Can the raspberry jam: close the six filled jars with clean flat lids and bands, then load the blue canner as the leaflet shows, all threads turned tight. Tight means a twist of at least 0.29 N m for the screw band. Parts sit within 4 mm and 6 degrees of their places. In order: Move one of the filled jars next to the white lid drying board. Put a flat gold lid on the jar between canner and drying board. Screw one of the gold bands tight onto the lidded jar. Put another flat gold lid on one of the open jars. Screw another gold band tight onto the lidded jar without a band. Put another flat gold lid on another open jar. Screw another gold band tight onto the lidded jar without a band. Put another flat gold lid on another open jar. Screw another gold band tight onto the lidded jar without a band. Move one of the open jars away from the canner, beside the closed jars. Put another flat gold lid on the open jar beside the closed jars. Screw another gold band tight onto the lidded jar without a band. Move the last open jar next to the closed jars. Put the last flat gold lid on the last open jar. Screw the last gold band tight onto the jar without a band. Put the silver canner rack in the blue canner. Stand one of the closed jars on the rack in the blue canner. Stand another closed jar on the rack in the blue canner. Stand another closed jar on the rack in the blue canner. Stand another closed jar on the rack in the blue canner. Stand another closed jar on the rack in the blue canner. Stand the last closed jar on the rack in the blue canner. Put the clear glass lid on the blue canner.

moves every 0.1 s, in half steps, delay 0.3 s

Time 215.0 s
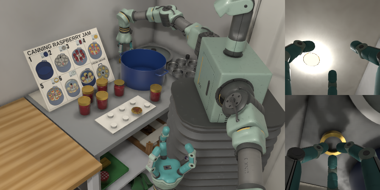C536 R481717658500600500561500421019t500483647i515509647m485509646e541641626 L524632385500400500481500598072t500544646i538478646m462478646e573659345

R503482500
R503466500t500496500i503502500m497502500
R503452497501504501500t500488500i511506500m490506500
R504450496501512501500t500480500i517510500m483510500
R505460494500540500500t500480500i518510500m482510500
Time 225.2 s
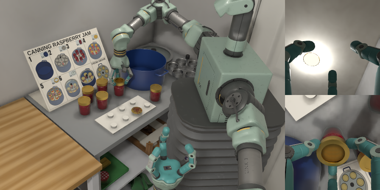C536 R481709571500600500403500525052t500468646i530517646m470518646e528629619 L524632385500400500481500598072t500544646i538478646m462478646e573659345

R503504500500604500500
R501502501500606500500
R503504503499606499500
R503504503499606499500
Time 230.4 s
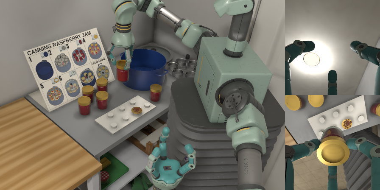C536 R487656526500600500600500501052t500468646i530518646m470518646e506610592 L524632385500400500481500598072t500544646i538478646m462478646e573659345

R513430428499394499500 L461510618500524500500e396550544
R513428428497394500500 L456504635500528500500
R513426426497394500500 L454498644497530500500
R513424423499394501500 L451498647497530500500
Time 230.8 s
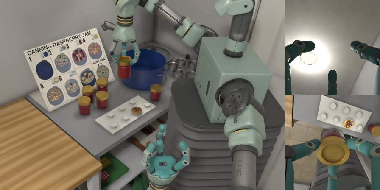C536 R489643511500600501573499569052t500468646i530518646m470518646e504596576 L520636396500400499490499599072t500544646i538478646m462478646e561668350

R515422417500394500500 L452496646497530500500e373532593
R517418413500394500500 L452496646499530499500e375524603
R519414404500394500500t500513496i481489493m521491492 L452496646499528499500e381516611
R519412398499398501500 L451496647499528499500e392512620
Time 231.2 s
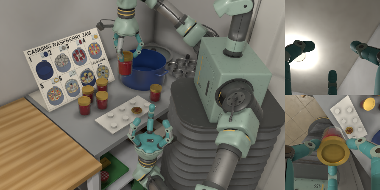C536 R490631499500600500523500597052t500468646i530518646m470518646e505588566 L512637418500400499506499600072t500544646i538478646m462478646e544674360

R519420404499412501500 L451492647497530500500e400504626
R515432417499432501500 L452484640499530499500e410490624
R512456438500454500500 L462464614499524499500
R509474460500472500500 L473442584499518499500
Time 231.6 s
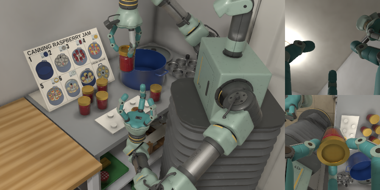C536 R493615479500600500452500588052t500468646i530518646m470518646e512574541 L502637447500400499526499597072t500544646i538478646m462478646e519679386

R506490481500486500500 L485436546
L495444520
L500464506t500496500i495503500m505503500
Ri479491493m520490493 Lt500497500i498501500m503502500
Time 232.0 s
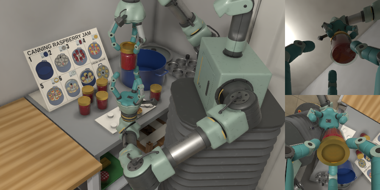C536 R494608468500600501430500571052t500468646i530518646m470518646e516571530 L496630466500400499540499592072t500544646i538478646m462478646e507673400

Lt500495500i496502500m504502500
Lt500495500i496502500m504502500
Lt500495500m504502500
Lt500495500i496502500m504502500
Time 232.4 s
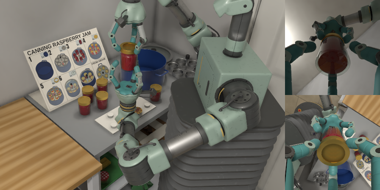C536 R495608467500600500429500570052t500468646i530518646m470518646e516571530 L495624468500400500540500592065t500541646i535480646m465480646e506670400

Lt500495500i496502500m499500500
Lt500500501i497502500m499500500
Lt500501500i500501500
Lt500493498i494504498m508505498
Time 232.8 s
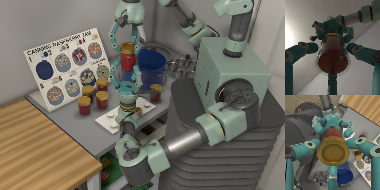C536 R495608467500600500429500570052t500468646i530518646m470518646e516571530 L495624468500400500540500592057t500536647i531482646m468481647e506670400

Lt500487496i487508495m516509495
Lt500483495i481511493m521512493
R504496504 Lt500484495
hold
hold
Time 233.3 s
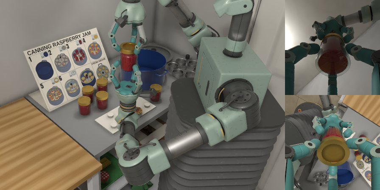C536 R495608467500600500429500570052t500468646i530518646m470518646e516571530 L495624468500400500540500592052t500533646i528484646m469482646e506670400

hold
R503498503500524500500t500516494i476487490m524487490
R503500503500550500500t500517494i475487489m525487489
R503500503500584500500i474487489
R504500501500608500500
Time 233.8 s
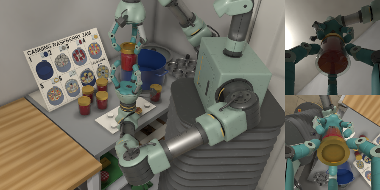C536 R495608468500600500431500573052t500468646i530518646m470518646e516571531 L495624468500400500540500592052t500533646i528484646m469482646e506670400

R506500503500622500500
R506500503500626500500
R504500504500628500500
R503500503500628500500e489512498
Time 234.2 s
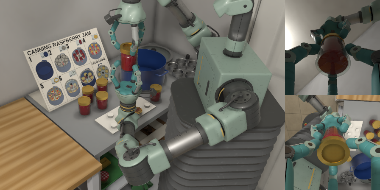C536 R495608467500600500485500599052t500468646i530517646m471518646e515572531 L495624468500400500540500592052t500533646i528484646m469482646e506670400

R504500501500630500500
R504500501500630500500
R506500503501628501500
R506500503500628500500
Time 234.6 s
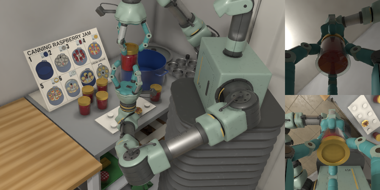C536 R494608468500600500552500585052t500468646i530517646m471518646e515572531 L495624468500400500540500592052t500533646i528484646m469482646e506670400

R507498501500628500500i473489489m524486489
R507498501500628500500
R504500501500628500500e487514494
R504500501499626499500
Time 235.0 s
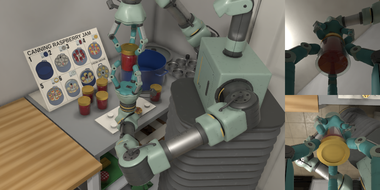C536 R494609468499600500598501522052t500468646i530517646m471518646e514573531 L495624468500400500540500592052t500533646i528484646m469482646e506670400

R504500501499608499500
R504498501500588500500
R506498500500572500500
R506498500500566500500
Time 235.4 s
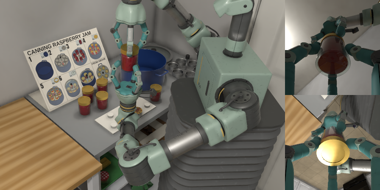C536 R494609468500600500584500446052t500468646i530518646m470517646e512575531 L495624468500400500540500592052t500533646i528484646m469482646e506670400

R506498500499562499500
R504500501499562499500 L503496503
R504500501499562499500 Li484512493m522509492
R503496503500482500500 L501498501500500500500i486515493m523507492
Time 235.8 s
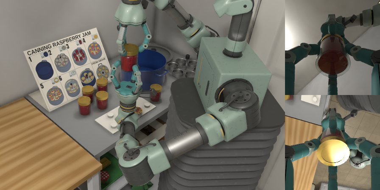C536 R495609468500600501551501414052t500468646i530517646m471518646e512576531 L495624468500400500540500591052t500533646i527483646m468483646e506670400

Ri471492489m521484491 L501496501
R504494501m520483491 Li487517494m524505492
hold
Ri473489489m524485489 Li483514493m521507493
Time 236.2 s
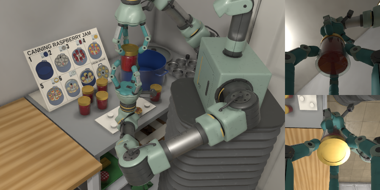C536 R494609468500600501539501408052t500468646i532517646m472519645e511576531 L495625468500400500541500591052t500533646i527481645m468484646e506670400

R503496503500504500500
R503496503501508501500
R503496503501514501500
R503496503500518503500
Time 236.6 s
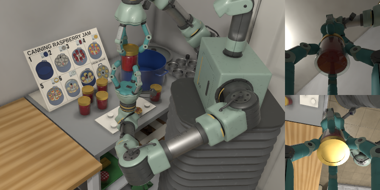C536 R495609468500600500546500411052t500468646i530518646m471518646e512576531 L495624467500400499541500591052t500533646i529482646m470483646e506670400

R503496503499520501500
R503496503500518500500m522483490 Li484516492m521506493
R503498503500514500500
hold
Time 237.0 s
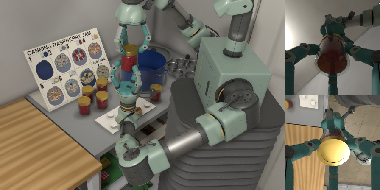C536 R495609468499600501538501407052t500468646i531517646m472519646e512576531 L495624467500400499542500591052t500533646i528482646m469483646e506670400

Ri471492489m520482490 Lt500485495i485517493m523505493
hold
hold
L503498503500496500500t500492498i491509497m513503497
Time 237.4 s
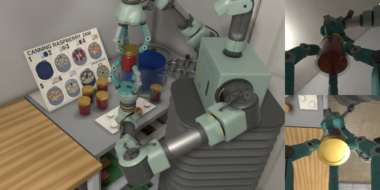C536 R494609468500600501533501406052t500468646i531517646m472519646e511576531 L495624468500400500542500591052t500533646i527482646m468484646e506670400

Rm520481490 Lt500499500i499501500m501500500
Lt500501500i501500500m499499500
L501500501t500503500i503499500m499498500
L503514500t500504500i503499500m498498500
Ri478488490m527487489 L505534497t500508500i506497500m496496500
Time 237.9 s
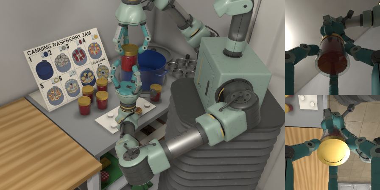C536 R494609468500600501533501406052t500468646i530518646m470517646e511576531 L495625468500400499542500591054t500534647i528481646m466484647e506670400

Ri480486491m528489489 L510552480500494500500t500507500i507497500m494495500
R503498503 L519562455500488500500t500505500i506498500m497496500
R502508515500498500500 L532548416500480500500m500498500
R499522531500494500500i479487490m529488488 L546528383500476500500i502500501m501500500e574518394
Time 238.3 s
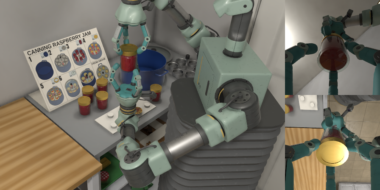C536 R494609468500600501532501405052t500468646i526520646m467515647e511576531 L495629467500400499541500591065t500540647i532479646m463481647e507672400

R496544558500490500500 L554510365499472501500e586498378
R492564581500486500500 L555502361499470501500e596488379
R488582603500482500500 L553496360501470501500e606482385
R486590614499478499500i478486490m528488488 L552496361501470501500
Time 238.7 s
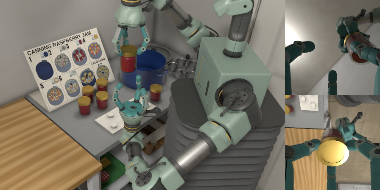C536 R494613472499600501535501406052t500468646i527519646m468516646e508579537 L502637447500400500527500596072t500543647i538478647m461478647e521679382

R486594617499474499500 L553496360501472501500
R488596615500472500500 L553496360501470501500
R489596614500470500500 L555496358501470501500
R489596614500470500500 L553494360501472501500
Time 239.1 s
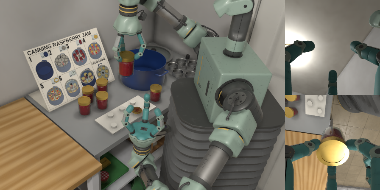C536 R491627489500600500545500411052t500468646i528518646m469517646e502587552 L510637425500400500511500599072t500543647i538478647m461478647e536676366

R488596615501468499500 L551488371501474501500
R488596615501468499500 L544480389501476501500
R485596616500466500500 L531474420501482501500
R486596614500466500500 L519470449501486501500
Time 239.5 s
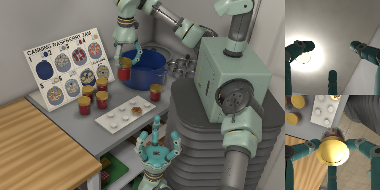C536 R489648512500600500563500422052t500468646i529518646m469517646e501604580 L520636396500400500491500600072t500543647i538478647m461478647e565667349

R486596614500468500500 L510478477
R488598613500468500500 L505488491
R488598613501470501500
R486598611501470501500i477486490m527489488 L503496500
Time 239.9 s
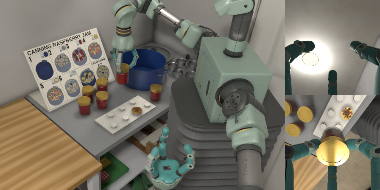C536 R486664530500600500576500435052t500468646i529518646m469517646e506614594 L524632385500400501482501598072t500543647i538478647m461478647e573661346

R487600610501472501500
R489600608500476500500
R490596601500480500500
R491588588500484500500
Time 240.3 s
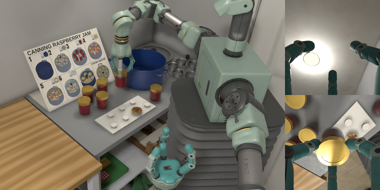C536 R483683550500600500587500451052t500468646i529517646m470518646e517625610 L524632385500400500481500598072t500543647i538478647m461478647e574660345

R493574564501488501500
R496560540501492501500
R500542518
R502530507
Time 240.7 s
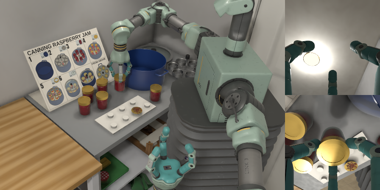C536 R481702569500600499593499463052t500468646i530517646m471518646e529636620 L524632385500400500481500598072t500543647i538478647m461478647e574660345

R501518501i475487489m525487489
R501512499t500513496i480490493m519490493
R501506499t500505499i493497498m507497498
R503500500t500499500i501500500m500501500
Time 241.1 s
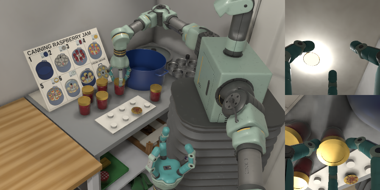C536 R481709571500600500594500465052t500468646i530517646m471518646e530638620 L524632385500400500481500598072t500543647i538478647m461478647e574660345

Rt500498500i502501500m499501500
Rt500497500i503501500m498501500
Rt500496500i503502500m497502500
Rt500491500i505503500m492504500
Rt500493500m494503500
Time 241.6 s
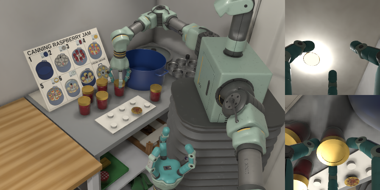C536 R480710571500600500594500465057t500465647i532518647m468519646e530639620 L524632385500400500481500598072t500543647i538478647m461478647e574660345

Ri503502500m497501501
hold
hold
hold
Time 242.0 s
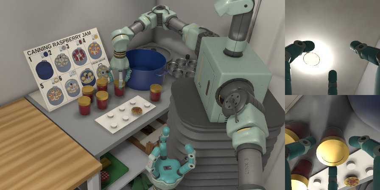C536 R480711571500600500594500465069t500458647i536521647m463522646e530639620 L524632385500400500481500598072t500543647i538478647m461478647e574660345

hold
hold
R501496499
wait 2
R501480499
R500460497
R498440487
R494432473
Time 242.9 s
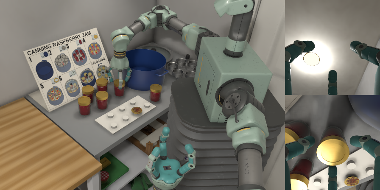C536 R480710571500600500594500465071t500457647i538521646m462522647e530639620 L524632385500400500481500598072t500543647i538478647m461478647e574660345

R487438445
R479452425
R478470423
R482484436
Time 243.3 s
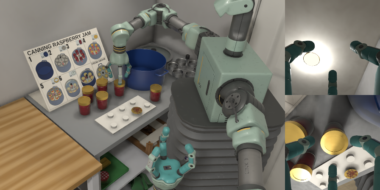C536 R479700568500600500594500465071t500457647i538521646m462522647e527635618 L524632385500400500481500598072t500543647i538478647m461478647e574660345

R491494462
hold
hold
hold
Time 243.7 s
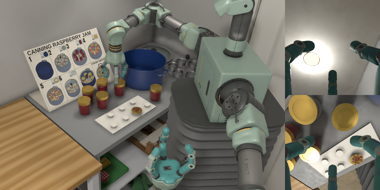C536 R476695556500600500594500465071t500457647i538521646m462522647e519633612 L524632384500400500481500598072t500543647i538478647m461478647e574660345

R501498501
B500500499
B502504493
B505511482
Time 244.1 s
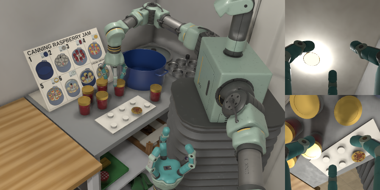C536 R475695554500600500594500465071t500457647i538521646m462522647e517633611 L524632385500400500481500598072t500543647i538478647m461478647e574660345

B509519469
B513527456
B517534445
B520538437
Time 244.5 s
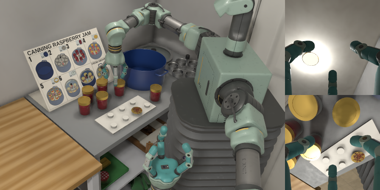C536 R477696556500600500592500461071t500457647i538521646m462522647e522633610 L520631385500400500485500599072t500543647i538478647m461478647e565660342

B522541431
B524544426
B525545424
B524545424
